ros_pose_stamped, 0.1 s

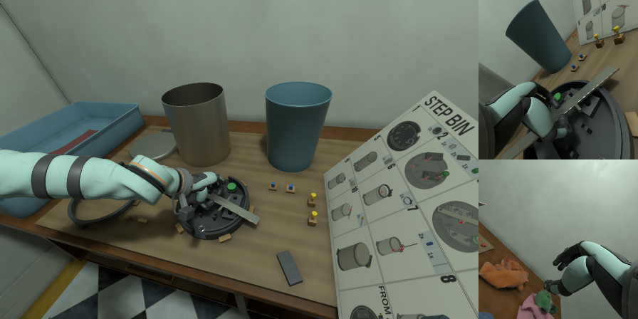R 474 -550 1168, 50 0 -87, 87 -1 50, 30, tips 13 18 104, 18 61 105, 3 61 105. L 508 188 852, 8 -13 -99, -93 34 -12, 8, tips 16 -24 90, 15 -52 93, 6 -38 53. Base. Camera 236 24 1239, 73 24 -64, 25 -96 -8
right_pose: {position: {x: 0.4745, y: -0.5503, z: 1.1677}, orientation: {x: 0.685, y: 0.681, z: 0.182, w: 0.183}}
right_gripper: {position: 0.0298}
right_thumb: {thumb_x: 0.0126, thumb_y: 0.0183, thumb_z: 0.1041}
right_index: {index_x: 0.0177, index_y: 0.0606, index_z: 0.1051}
right_middle: {middle_x: 0.0030, middle_y: 0.0609, middle_z: 0.1050}
left_pose: {position: {x: 0.5080, y: 0.1878, z: 0.8522}, orientation: {x: 0.568, y: -0.819, z: 0.077, w: 0.005}}
left_gripper: {position: 0.0083}
left_thumb: {thumb_x: 0.0156, thumb_y: -0.0242, thumb_z: 0.0905}
left_index: {index_x: 0.0146, index_y: -0.0524, index_z: 0.0925}
left_middle: {middle_x: 0.0056, middle_y: -0.0378, middle_z: 0.0527}
base: {forward: 0.0000, left: 0.0000, turn_left: 0.000}

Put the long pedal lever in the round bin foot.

right_pose: {position: {x: 0.4742, y: -0.5504, z: 1.1678}, orientation: {x: 0.685, y: 0.681, z: 0.183, w: 0.183}}
right_gripper: {position: 0.0302}
right_thumb: {thumb_x: 0.0126, thumb_y: 0.0180, thumb_z: 0.1041}
right_index: {index_x: 0.0177, index_y: 0.0598, index_z: 0.1051}
right_middle: {middle_x: 0.0030, middle_y: 0.0601, middle_z: 0.1049}
left_pose: {position: {x: 0.5073, y: 0.1901, z: 0.8518}, orientation: {x: 0.600, y: -0.797, z: 0.076, w: 0.002}}
left_gripper: {position: 0.0000}
left_thumb: {thumb_x: 0.0152, thumb_y: -0.0329, thumb_z: 0.0876}
left_index: {index_x: 0.0169, index_y: -0.0405, index_z: 0.0852}
left_middle: {middle_x: 0.0056, middle_y: -0.0378, middle_z: 0.0526}
base: {forward: 0.0000, left: 0.0001, turn_left: 0.000}
